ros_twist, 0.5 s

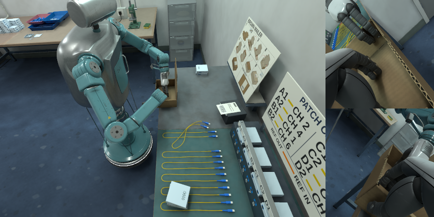R 360 -103 837, 0 15 -99, -2 99 15, 15, tips 16 33 124, 21 62 124, 4 63 124. L 399 33 817, 8 0 -100, -9 100 -1, 79, tips 15 0 124, 21 -94 125, 4 -94 125. Base. Camera 456 -878 1621, -7 68 -73, 100 2 -7

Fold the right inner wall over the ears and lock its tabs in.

right_twist: {linear: {x: -0.001, y: -0.005, z: 0.007}, angular: {x: 0.59, y: 0.02, z: 0.00}}
right_gripper: {position: 0.001}
right_thumb: {thumb_x: 0.000, thumb_y: 0.000, thumb_z: 0.000}
right_index: {index_x: 0.000, index_y: 0.000, index_z: 0.000}
right_middle: {middle_x: 0.000, middle_y: 0.000, middle_z: 0.000}
left_twist: {linear: {x: 0.000, y: 0.000, z: 0.000}, angular: {x: 0.00, y: 0.00, z: 0.00}}
left_gripper: {position: 0.078}
left_thumb: {thumb_x: 0.000, thumb_y: 0.000, thumb_z: 0.000}
left_index: {index_x: 0.000, index_y: 0.000, index_z: 0.000}
left_middle: {middle_x: 0.000, middle_y: 0.000, middle_z: 0.000}
cmd_vel: {linear: {x: 0.000, y: 0.000}, angular: {z: 0.000}}
